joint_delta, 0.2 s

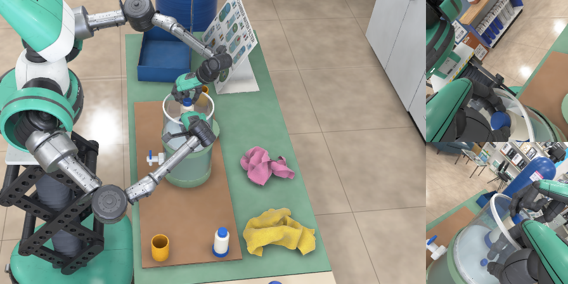R joints 58 45 -51 97 111 -74 -60, 450 -75 281, -1 28 -96, -15 95 28, 0, tips 15 39 124, 23 53 124, 4 49 124, -11 50 121, -27 62 109. L joints 109 5 -111 58 131 -115 -150, 457 47 323, 0 0 -100, 94 -35 0, 21, tips 17 -27 124, 24 -62 125, 6 -64 125, -10 -43 56, -22 -41 51. Torso joints 319. Base. Camera 347 -1291 1536, 11 68 -72, 99 -10 5

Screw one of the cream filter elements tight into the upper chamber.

R500496500499502502498500t500534482i496481490m500492495r500495497l500500500 L529476453508502501414485t498476492i497512496m500512496r500500500l500500500 B500500500
